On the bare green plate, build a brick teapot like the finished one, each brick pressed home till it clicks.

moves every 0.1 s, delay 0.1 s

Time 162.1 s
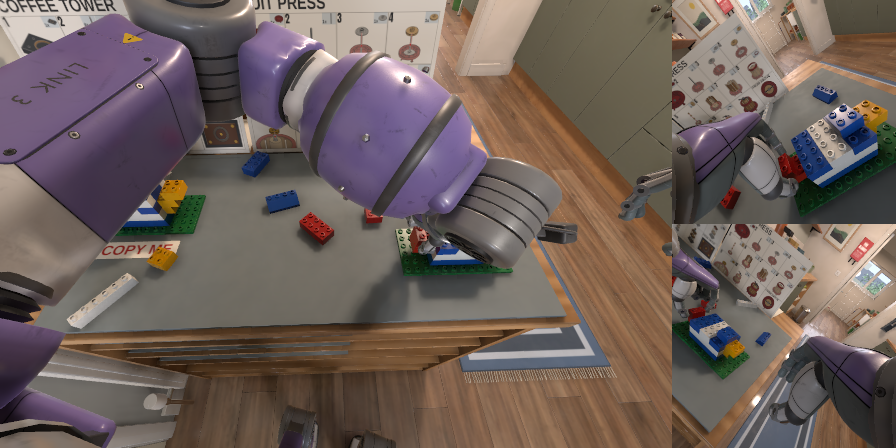C555 R600569296500600500478500597040t515519624i523574625m506575625r490540566e620527200 L534592309500600500502500400024t515480624i515427625m506455565r490458557e469526316 E515555

R499500500 L499479500500501500500m500500506r500501506
R495500501500501500500 L497482502500502500500i500499500m500501505r500501505
R489500503500503500500 L493492505500504500500m500501504r500501504
R473501506500507500500 L481498512500511500500r500501502e469491504
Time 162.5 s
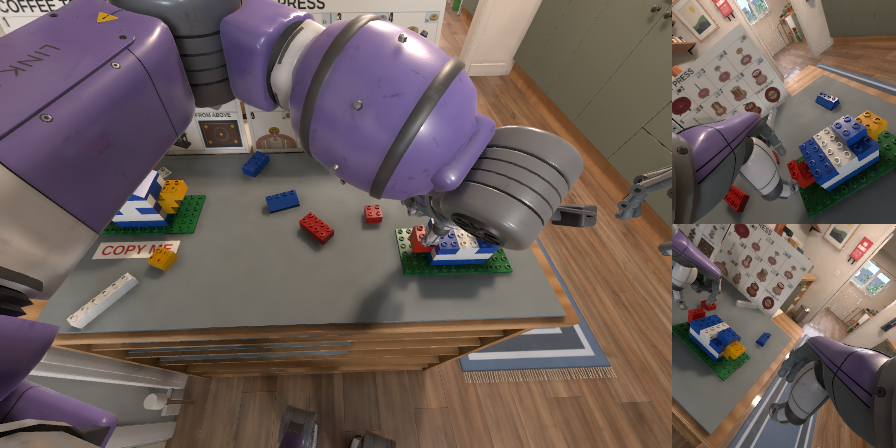C555 R598569296500600500479500598040t515519624i523574625m506575625r490540566e620527201 L533585310500600500500500400025t515481624i515426625m506456573r490459564e467523316 E515555

R457503509500511500500 L469498519500518500500
R445504512500514500500 L458498521500523500500
R439505513500515500500 L450499522500527500500e416495491
R438506514500516500500 L448499519500528500500e412495480
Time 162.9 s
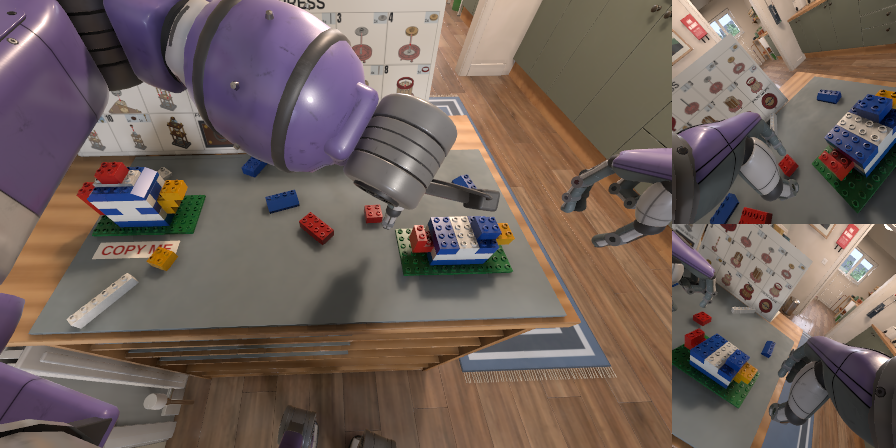C555 R579571301500600500496500600040t515519624i523574625m506575625r490540566e621527210 L518584318500600500471500404025t515481624i515425625m506457574r490460566e445520318 E515555

R438508513500516500500 L448498515500528500500
R437510514500516501500e478500582 L445499511500529500500
R439511514500516501500e466501582 L445501507499528500500
R441511513500516500500e456504579 L447501503499527500500
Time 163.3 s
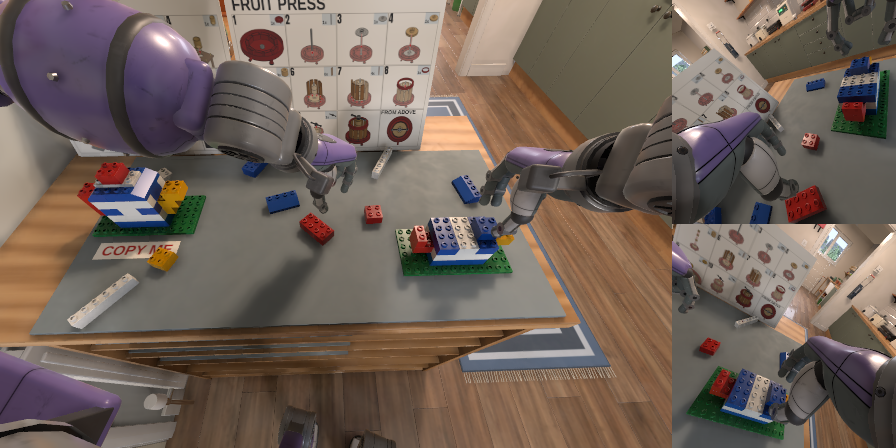C555 R552575307500600500520500598040t515519624i523574625m506575625r490540566e616527242 L494584323500600500433500425025t515481624i515425625m506456574r490460566e408519305 E515555

R445512512500514500500e450507567 L450502501500525500500
R445514511500514500500e444509560 L449504498500525501500
R445513511500514500500e440498551 L449504495500525501500
R442514511500514501500e432484545 L446506492500526500500
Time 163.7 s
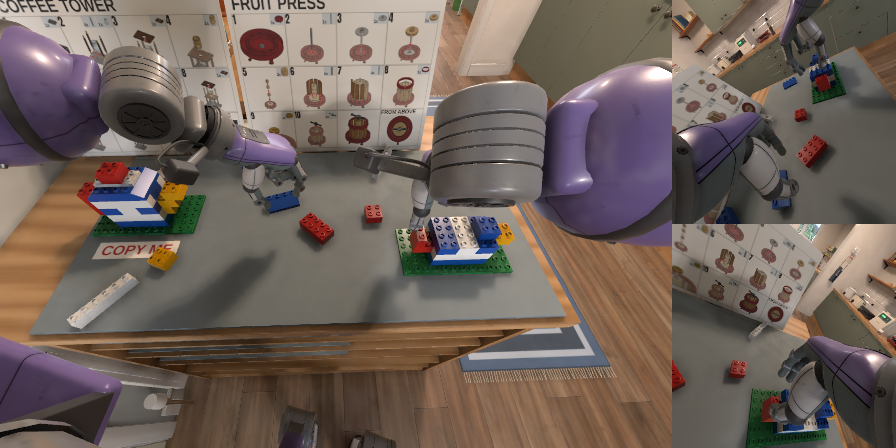C555 R527580312500600500541500591040t515519624i523574625m506575625r490540566e595529273 L472585323500600500411500455025t515481624i515425625m506456574r490460566e386523284 E515555

R440514513500515500500e428480537 L442507487500528500500
R441515513500515500500e425495528 L440507482500529500500
R443515512501514500500e433515518 L439508479500529501500
R451516509500512501500 L438509476500529501500
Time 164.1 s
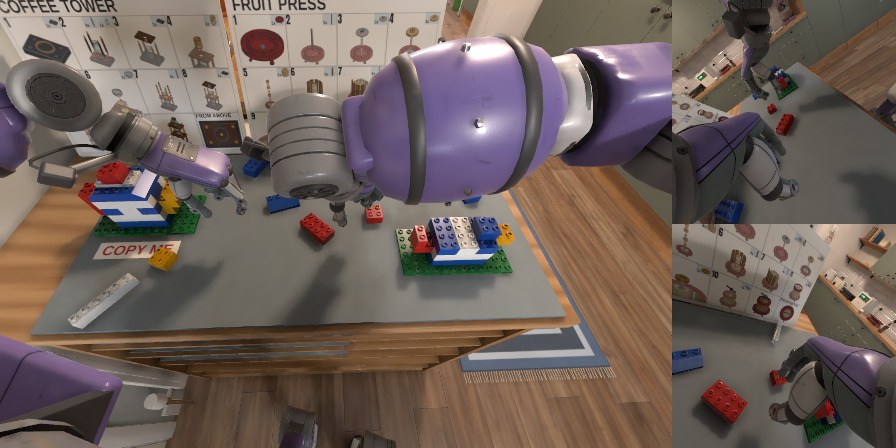C555 R502587318501600500561500579040t515519624i523574625m506575625r490540566e564524289 L447588317501600500400501494025t515481624i515425625m506456574r490460566e376530265 E515555

R468514506500507501500 L442507475500527501500
R484515503501503500500e482521500 L453508477499522501500
R495516501e493522499 L469508484499514502500
R499513501e499515499 L483509491499508502500
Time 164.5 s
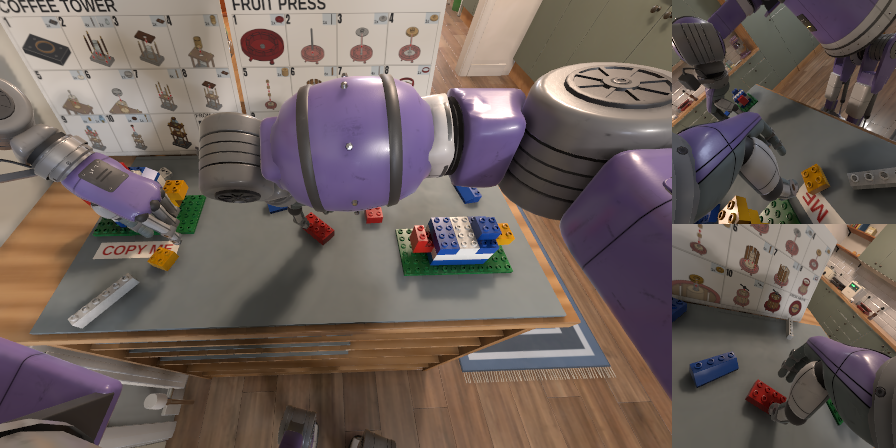C555 R490593320501600500568500573040t515519624i523574625m506575625r490540566e546534292 L424592308502600501404502529025t515481624i515425625m506456574r490460566e373534252 E515555

R500506501500500501500 L493511497
L498510499
L500505500
hold
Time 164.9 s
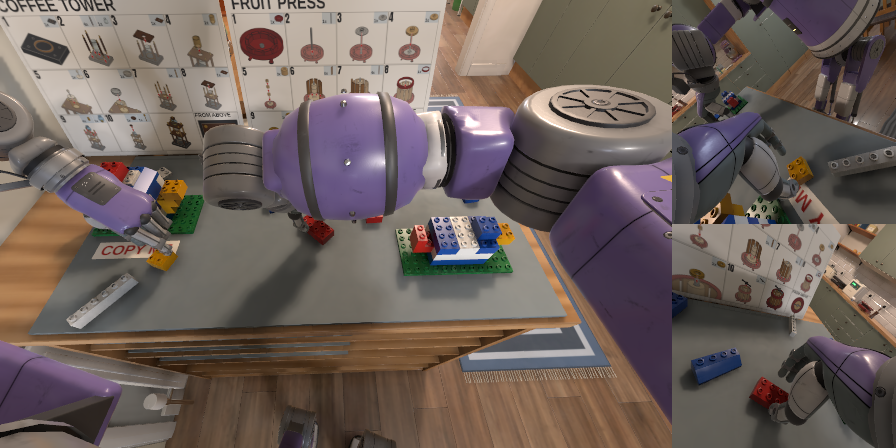C555 R489596321500600500569500573040t515519624i523574625m506575625r490540566e546537292 L421595306501600500406501533025t515481624i515425625m506456574r490460566e373534251 E515555

hold
R501507500e500510498
R501514499t500502500i500498500m500498500e501519497
R501516499t500504500i500495500m500495500e499519497
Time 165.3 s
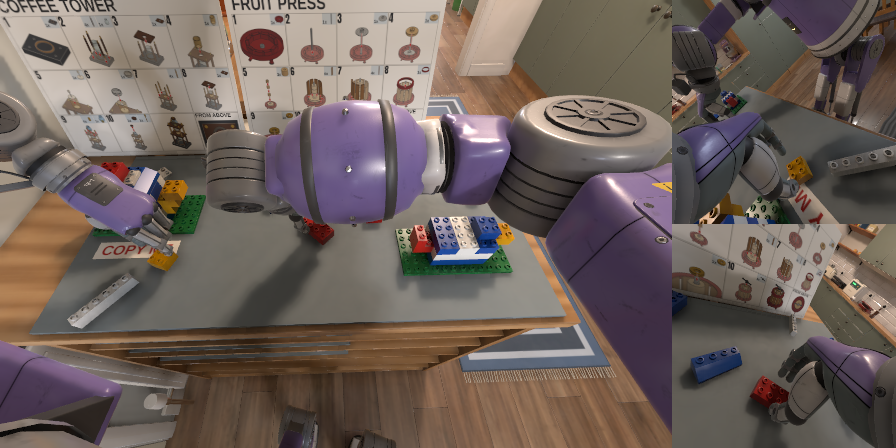C555 R490598321500600500569500573040t515519624i523574625m506575625r490540566e546539292 L421596306501600500406500533025t515481624i515425625m506456574r490460566e373534251 E515555

R501513500e500515497
R500507500t500503500i500495500m500495500e499509498
Rt500503500i500495500m500495500
Ri500495500m500495500
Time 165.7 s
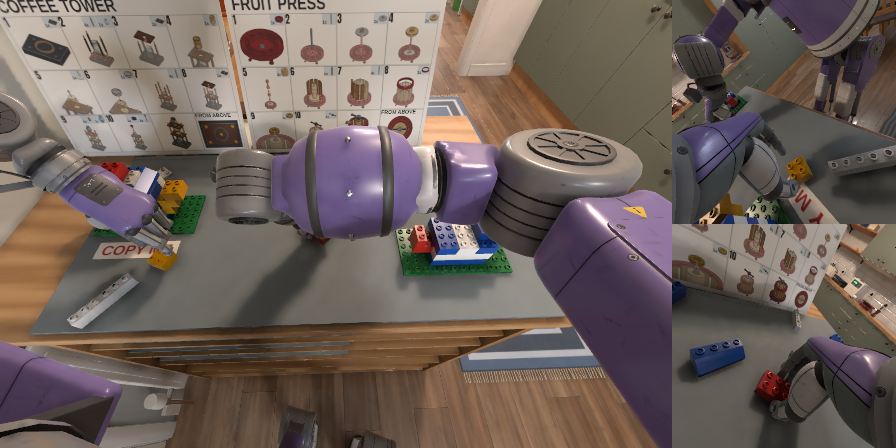C555 R490602320500600500569500573031t515523624i523569625m506569625r490540566e546546290 L421596306500600500406500533025t515481624i515425625m506456574r490460566e373534251 E515555

Rt500499500i500499500m501500500
Rt500507499i500498499m500498499r500501499
Rt501514497i499495498m500495498r500500497
Rt501519496i499492498m499492497
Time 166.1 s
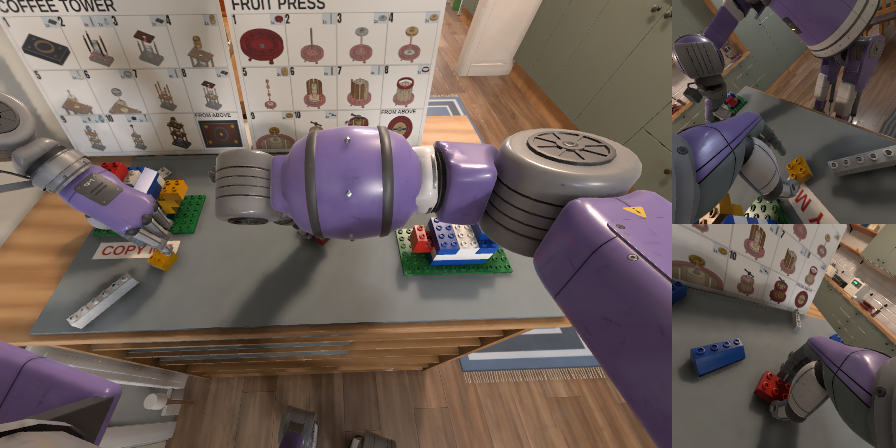C555 R490602320500600500569500573029t515524624i524567625m507568625r490540565e546546290 L421596306500600500406500533025t515481624i515425625m506456574r490460566e373534251 E515555

Rt501517496r500500497
R500498500t501517496i499490498m499491497r500500497
R500491500m500490497r500500497
R502482500r500500497
